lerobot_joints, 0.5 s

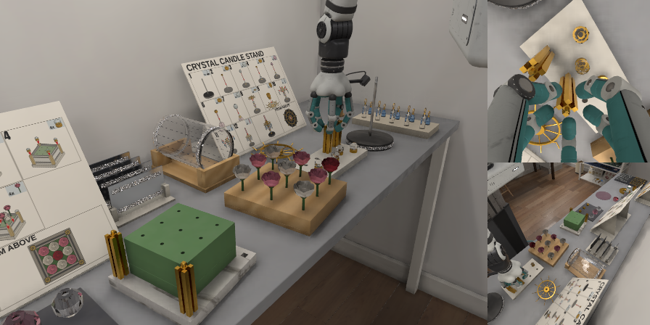R joints 46 55 105 0 20 -118, 399 -349 99, 0 0 -100, 30 95 0, 36, tips 0 -26 146, 25 -8 146, 15 21 146, -15 21 147, -25 -9 147. Torso joints 880. Base. Camera 214 624 431, 38 -83 -41, -91 -40 -3
{"j1.pos": 45.8, "j2.pos": 54.8, "j3.pos": 105.3, "j4.pos": -0.3, "j5.pos": 19.9, "j6.pos": -118.0, "grip.pos": 23, "thumb_x.pos": 0.0, "thumb_y.pos": -26.1, "thumb_z.pos": 146.4, "index_x.pos": 24.8, "index_y.pos": -7.6, "index_z.pos": 146.3, "middle_x.pos": 15.4, "middle_y.pos": 20.6, "middle_z.pos": 146.4, "ring_x.pos": -14.8, "ring_y.pos": 20.9, "ring_z.pos": 146.6, "little_x.pos": -24.9, "little_y.pos": -8.6, "little_z.pos": 146.6, "t1.pos": 879.5, "forward.pos": 0.0, "left.pos": 0.0, "turn_left.pos": 0.0}

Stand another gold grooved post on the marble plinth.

{"j1.pos": 45.8, "j2.pos": 55.1, "j3.pos": 105.1, "j4.pos": -0.3, "j5.pos": 19.8, "j6.pos": -118.0, "grip.pos": 11, "thumb_x.pos": 0.0, "thumb_y.pos": -16.2, "thumb_z.pos": 146.4, "index_x.pos": 15.3, "index_y.pos": -5.0, "index_z.pos": 146.3, "middle_x.pos": 9.4, "middle_y.pos": 13.1, "middle_z.pos": 146.5, "ring_x.pos": -8.8, "ring_y.pos": 12.1, "ring_z.pos": 146.6, "little_x.pos": -15.2, "little_y.pos": -4.7, "little_z.pos": 146.6, "t1.pos": 879.5, "forward.pos": 0.0, "left.pos": 0.0, "turn_left.pos": 0.0}
